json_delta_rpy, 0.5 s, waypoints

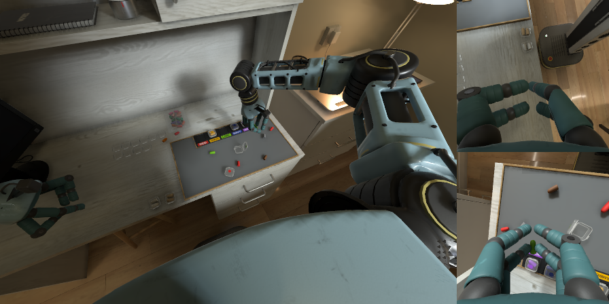R 466 -296 97, -19 -29 -94, -23 94 -25, 3, tips 19 -10 131, 19 10 131, -19 11 132, -19 -10 131. L 346 295 163, -7 -42 -91, -99 17 -1, 0, tips 1 0 133, 19 -13 105, -19 -13 106, -19 12 106. Base. Head -22 57. Camera 117 -26 564, 50 -20 -84, -37 -93 0

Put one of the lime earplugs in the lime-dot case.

{"right": {"position": {"x": -83.4, "y": 115.0, "z": -18.1}, "rotation": {"roll": -18.1, "pitch": -4.0, "yaw": -26.0}, "thumb": {"thumb_x": 0.0, "thumb_y": -1.3, "thumb_z": 0.2}, "index": {"index_x": 0.0, "index_y": 0.9, "index_z": -0.5}, "middle": {"middle_x": 0.0, "middle_y": -0.9, "middle_z": -0.3}, "ring": {"ring_x": 0.0, "ring_y": 0.9, "ring_z": -0.4}}, "left": {"position": {"x": 0.9, "y": 0.4, "z": -0.9}, "thumb": {"thumb_x": 0.0, "thumb_y": 0.4, "thumb_z": 0.6}, "index": {"index_x": 0.0, "index_y": -0.1, "index_z": 0.4}, "middle": {"middle_x": 0.0, "middle_y": -0.3, "middle_z": 0.2}, "ring": {"ring_x": 0.0, "ring_y": 0.3, "ring_z": 0.8}}, "base": {"forward": 0.5, "left": 0.5, "turn_left": 0.0}}
